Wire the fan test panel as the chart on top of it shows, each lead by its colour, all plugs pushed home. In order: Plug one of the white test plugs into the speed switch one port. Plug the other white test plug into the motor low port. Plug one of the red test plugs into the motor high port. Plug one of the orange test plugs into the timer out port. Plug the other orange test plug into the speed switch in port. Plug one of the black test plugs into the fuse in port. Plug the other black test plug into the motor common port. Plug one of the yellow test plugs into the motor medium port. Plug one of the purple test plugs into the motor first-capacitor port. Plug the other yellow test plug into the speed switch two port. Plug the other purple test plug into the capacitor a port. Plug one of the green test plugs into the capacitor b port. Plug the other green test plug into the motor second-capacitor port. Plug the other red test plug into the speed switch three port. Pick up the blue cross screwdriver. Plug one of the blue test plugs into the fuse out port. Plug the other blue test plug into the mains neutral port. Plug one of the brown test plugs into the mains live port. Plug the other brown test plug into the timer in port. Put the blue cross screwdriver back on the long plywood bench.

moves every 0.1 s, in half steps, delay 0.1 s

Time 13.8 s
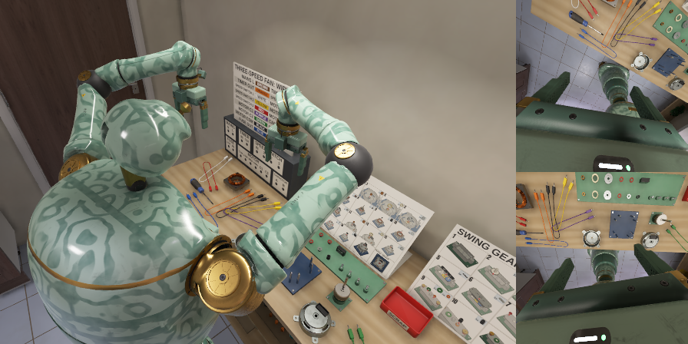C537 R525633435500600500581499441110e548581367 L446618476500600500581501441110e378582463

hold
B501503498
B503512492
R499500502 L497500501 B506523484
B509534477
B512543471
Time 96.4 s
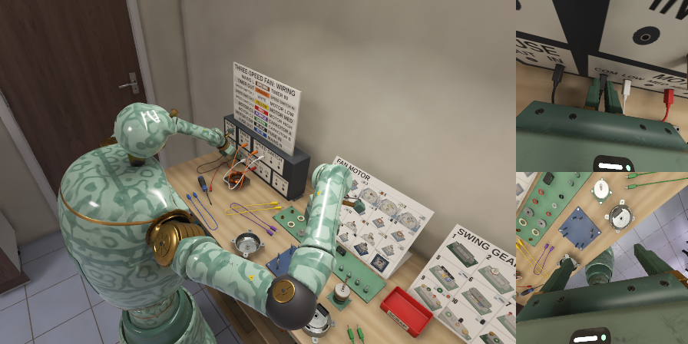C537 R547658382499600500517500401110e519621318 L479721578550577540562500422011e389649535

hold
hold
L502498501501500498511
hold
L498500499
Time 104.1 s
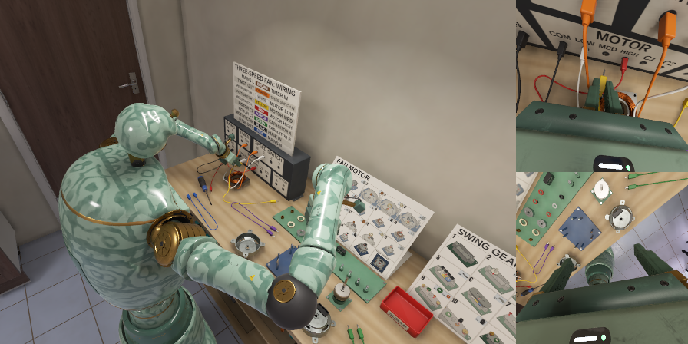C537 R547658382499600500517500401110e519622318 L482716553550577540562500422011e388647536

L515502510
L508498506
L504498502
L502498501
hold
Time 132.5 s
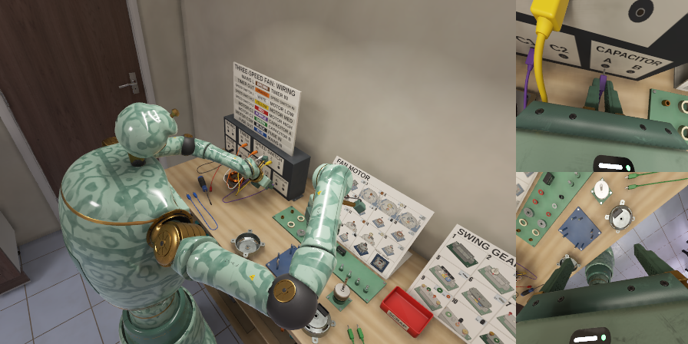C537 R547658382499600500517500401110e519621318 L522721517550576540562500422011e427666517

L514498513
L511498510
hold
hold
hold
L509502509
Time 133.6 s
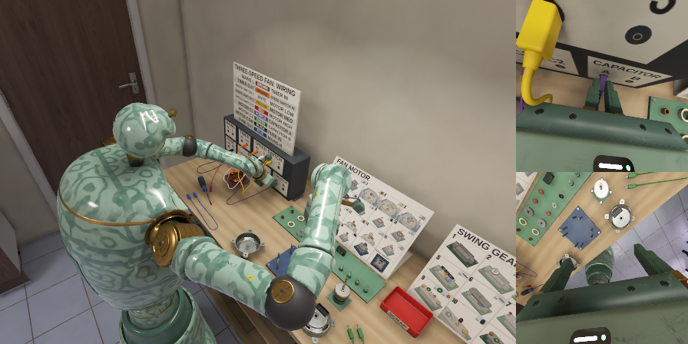C537 R546658382500600500517500402110e519621318 L526721520550577540562500422011e430666514

L507502508
L501500503
L499500502
hold
hold
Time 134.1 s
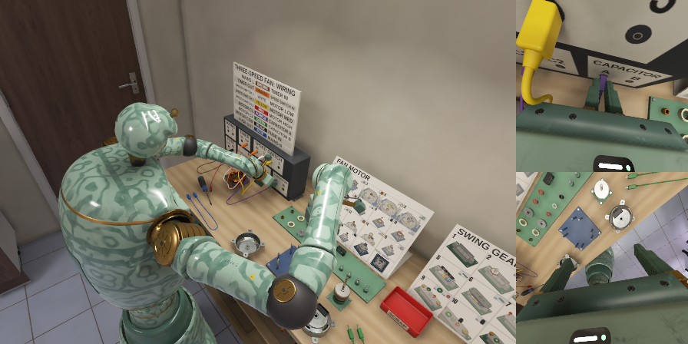C537 R547658382499600500517500401110e519621318 L526721520551576540562500422011e429666515

hold
hold
R499500502
R496502505502502501500
R491504509503502504500
R489506514505500507500
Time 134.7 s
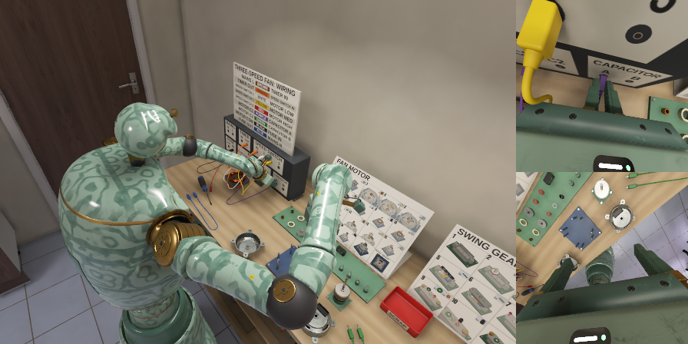C537 R546658383499600501516501401110e519621318 L526721520551576540562500422011e429666515

R486506520506500510500
R480508524509500513500
R475510528513502515500
R472512531514504518500
R467510535514504522500e511518510
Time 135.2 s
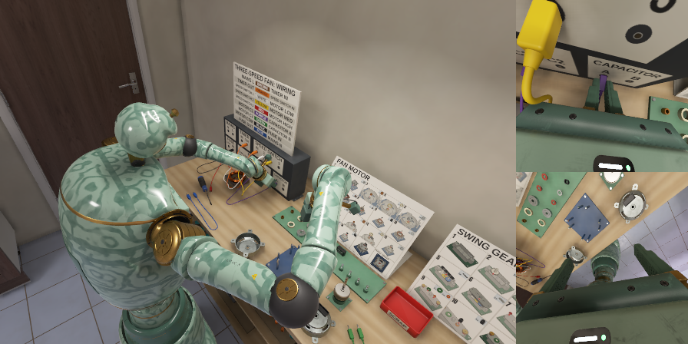C537 R542660388490599507516508402110e520623319 L526721520551576540562500421011e429666515

R460508541516504526500
R457506544517508528500
R453502546518510533500
R452496550519512538500e509524504
R450490554521516544500e510528507
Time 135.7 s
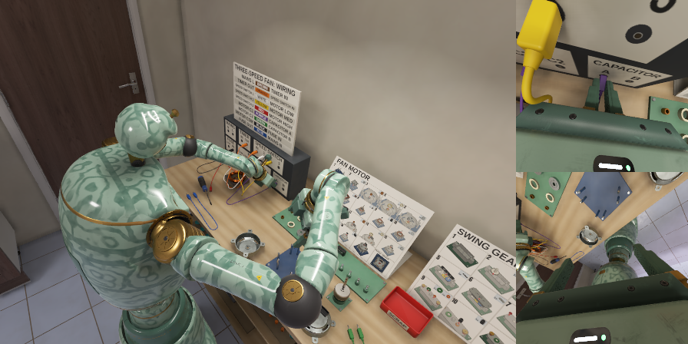C537 R531663400466591523505526404110e523627322 L526721520551576540562500421011e429666515

R450484554520518545500e509530504
R450474554520520552500e507530503 Le502494501
R454464553519524558500e504532502
R464456552517526561500e505532504
R474448550514528567500e501536498
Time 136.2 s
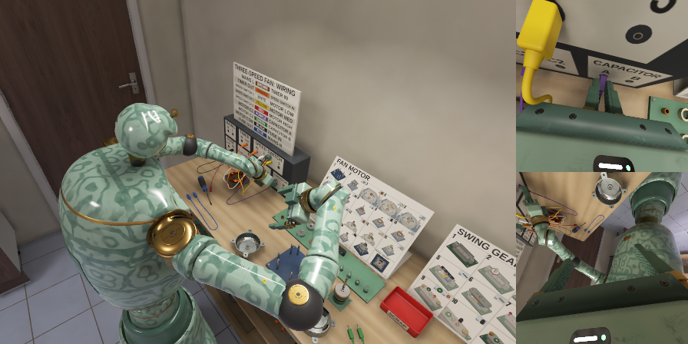C537 R519658413439567543477538410110e525635323 L526721520551576540562500421011e430665515

R487440549512532572500e498536495
R503436544509534578500e496538494
R521434539506532585500e497538496
R542436533503532590500e495538496
R561442525500532593500e491540491
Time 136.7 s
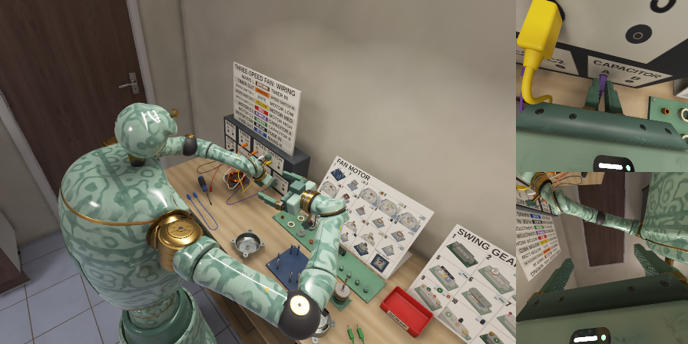C537 R516641427429509570431509428110e525644323 L526721520551576540562500422011e430665515

R581452517497532598500e485538484
R599466510495532602500e484538483
R618486504497532603500e484534483
R633506495497538598500e482530482
R643528489493546588500e479526479
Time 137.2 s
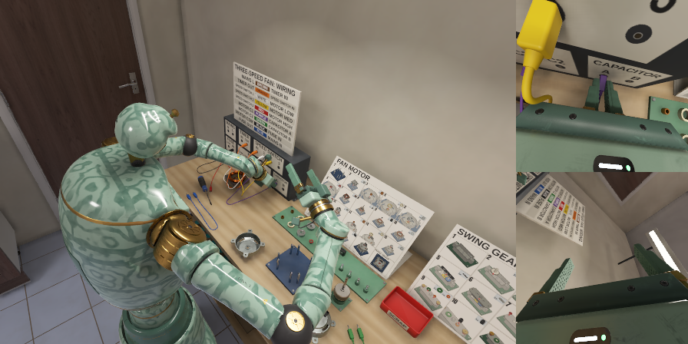C537 R540630431469461587436441451110e522654320 L526721520551576540562500422011e430665515

R642548482487552574500e482518482
R633562477479554558500e485512484
R621570470470550548500e488508488
R611572458466546543500
R601570447466542543500
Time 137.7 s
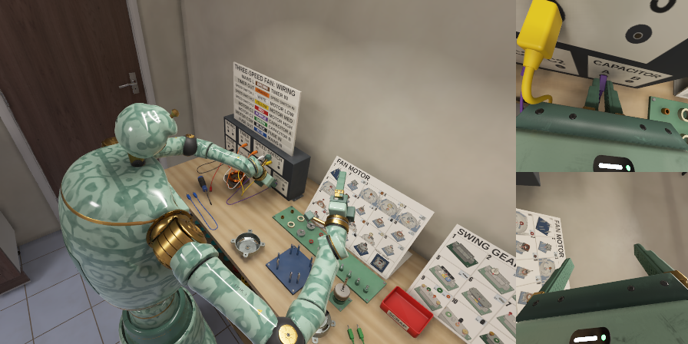C537 R576643426534475591472405484110e518658316 L526721520551576540562500422011e430665515

R590568437468538544500e495508496
R579564429470534548500e497514501
R564564422476530550500e497512501
R549558417479528552500e497508501
R531556417483524554500e499506502
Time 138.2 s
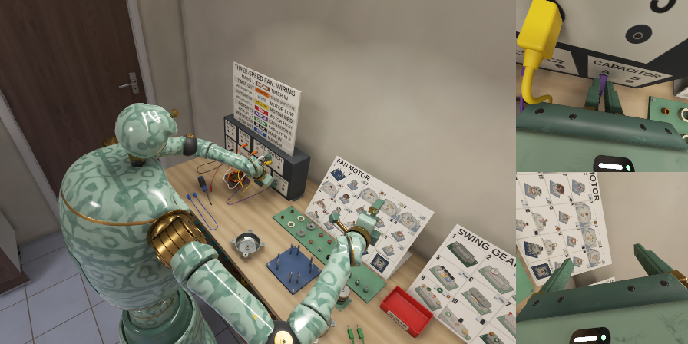C537 R600661409563521575516402515110e517659315 L526721520551576540562500421011e430665515

R516552421486520553500e499508502
R501546425487516549500e498504499
R488540428488512548500e498504499
R479534432489508546500e499506502
R471528440493504543500e499506502
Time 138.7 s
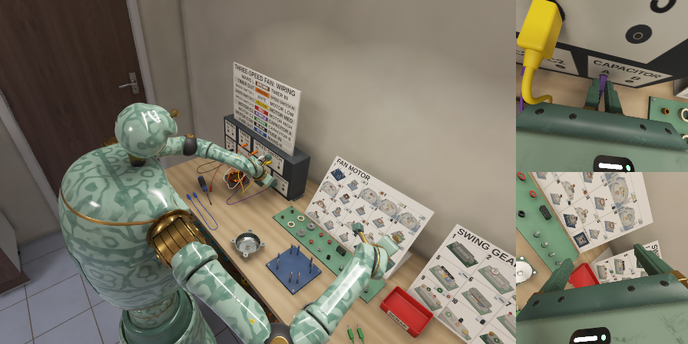C537 R603675388555559559561424519110e516661314 L526721520551576540562500421011e430665515

R465522443495502542500e500502500
R464518445496500540500e501504503
R465514448498500537500e499506502
R463510451501502534500e498506499
R464508454503504535500e499506502
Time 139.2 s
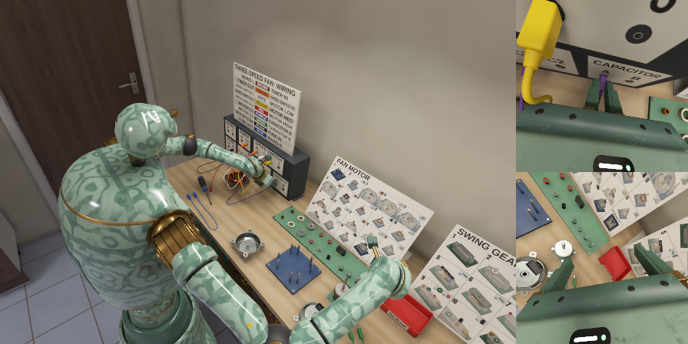C537 R595681374532576556584450520110e515663314 L526721520551576540562500422011e430665515

R468508456504504533500e499504502
R471506459506506529500e498504499
R474506461506508529500e497506501
R477506465507508528500e499506502
R480506468507508523500e498504499
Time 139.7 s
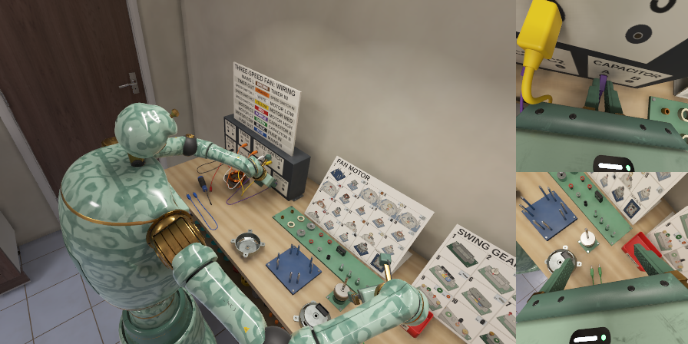C537 R586684361509580560597479513110e514664314 L526721520551576540562500422011e430665515

R480504473506508520500e496504498
R484504477505506518500e497504501
R489504481502504514500e499502502
R491502487502504510500e500502500
R493500492502504505500e499502497
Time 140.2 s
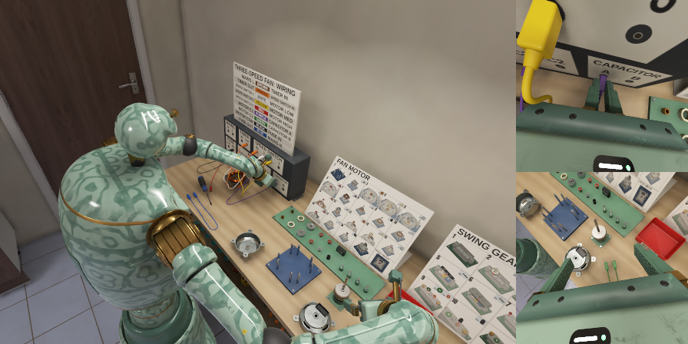C537 R582685354499577563600497506110e514666314 L526721520551576540562500422011e430665515

R495500496501502503500e500502500
R498500499501500503500
hold
hold
hold
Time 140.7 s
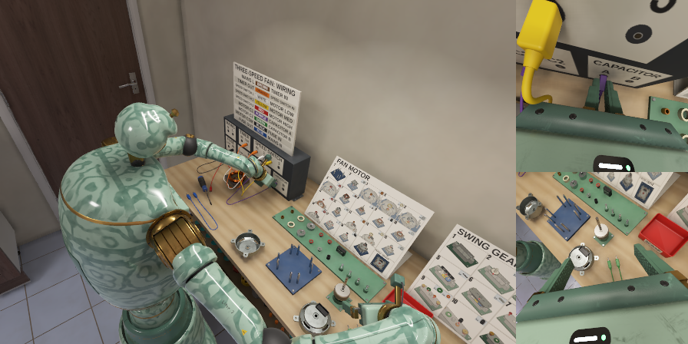C537 R581685352497576565600500504110e513666314 L526721520551576540562500421011e430665515

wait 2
R498498499
hold
R499498502
R499498502
hold
R498504499500500500487 L500500500500498500511
R499522497 L502500501501498498500
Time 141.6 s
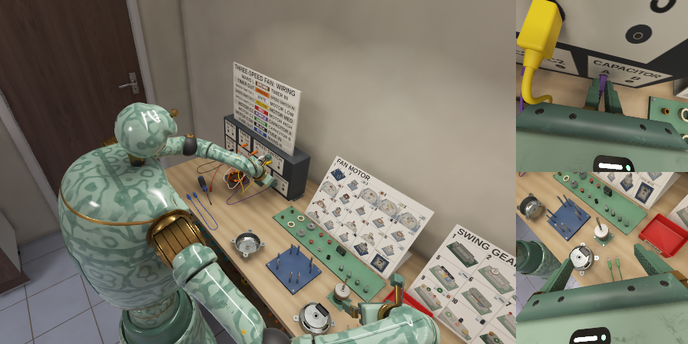C537 R580685352497576565600500504110e513666314 L526721520551576540562500422013e430665515

R500544496500500500468 L497496496
R499564493 L484478488
R498576490498500499471 L470456479
R498582490 L457438470497500505500
R500584491500500500482e491544527 L446430465496500509500
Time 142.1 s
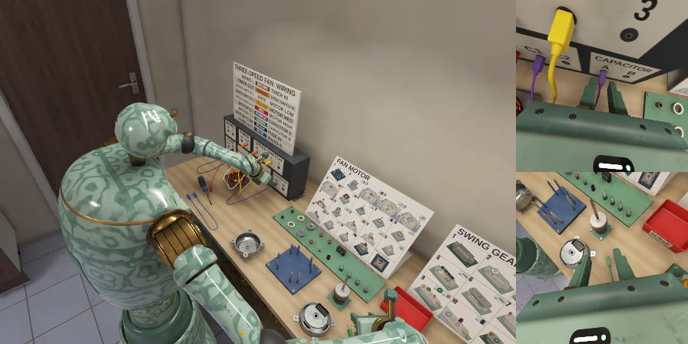C537 R581701351497577564600500504040e512673317 L522715517551576541563500422022e427664518

R499576493e494540526 L440428464492500512500e477454529
R499564497e494530522 L433432468489500513500e475450528
R499542506e495520515 L423440476489500514500
R498522517e497516512 L412452489490500517500
R498510514e497512507 L404470505490500517500
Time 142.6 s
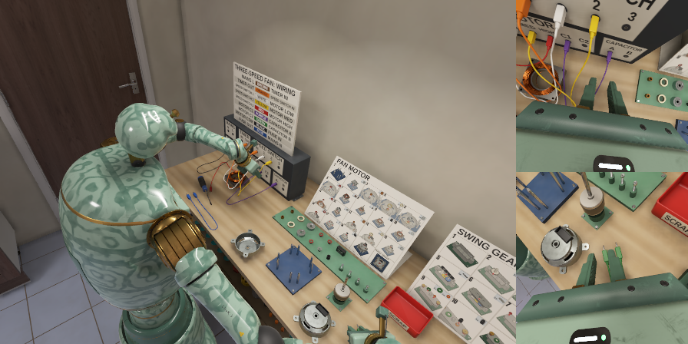C537 R581718351497576565600500505023e510682323 L504697509543584534562500422022e419653526

R498504508e496506503 L401484517489500514500
Re497502501 L398494522489500514500
L398498527488500516500
R500498500 L398500527488500516500
L398500527488500516500
